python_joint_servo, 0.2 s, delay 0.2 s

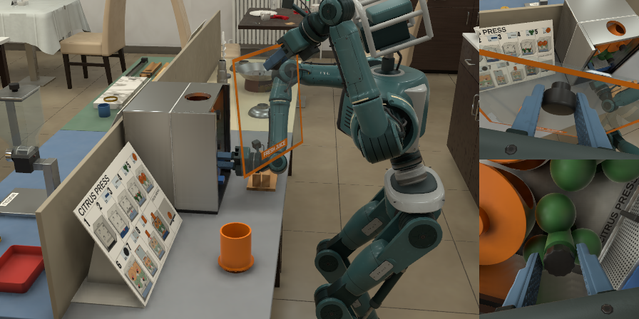R joints 102 -19 -143 90 -157 92 -158, 556 61 910, 100 0 1, 0 -56 -83, 41. L joints 150 76 -82 91 -65 105 3, 343 388 1324, 66 -36 -67, -48 -88 -1, 35. Torso joints 330. Base. Camera 251 1732 1685, 12 -90 -41, -99 -13 -1
right.servo_j([1.788, -0.336, -2.498, 1.568, -2.746, 1.597, -2.763])
right.gripper.move(0.041)
left.servo_j([2.619, 1.318, -1.435, 1.596, -1.127, 1.836, 0.061])
left.gripper.move(0.035)
torso.move(0.330)
base.move(0.000, 0.000, 0.000)

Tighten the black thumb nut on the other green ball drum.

right.servo_j([1.784, -0.327, -2.486, 1.571, -2.755, 1.602, -2.774])
right.gripper.move(0.001)
left.servo_j([2.621, 1.317, -1.433, 1.595, -1.126, 1.836, 0.062])
left.gripper.move(0.000)
